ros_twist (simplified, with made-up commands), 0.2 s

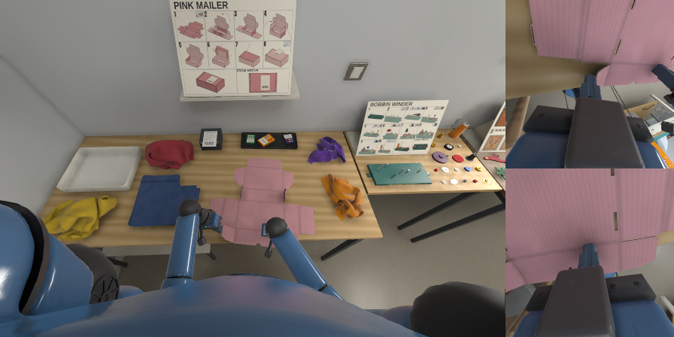R 359 -55 17, 21 0 -98, -1 -100 0, 0. L 344 176 49, 1 -34 -94, -1 -94 34, 0. Base. Camera 97 8 918, 55 5 -83, 9 -100 0

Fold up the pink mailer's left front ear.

right_twist: {linear: {x: 0.000, y: 0.000, z: 0.000}, angular: {x: 0.00, y: 0.00, z: 0.00}}
right_gripper: {position: 0.001}
left_twist: {linear: {x: -0.003, y: -0.068, z: 0.011}, angular: {x: -0.26, y: 0.01, z: 0.01}}
left_gripper: {position: 0.000}
cmd_vel: {linear: {x: 0.000, y: 0.000}, angular: {z: 0.00}}
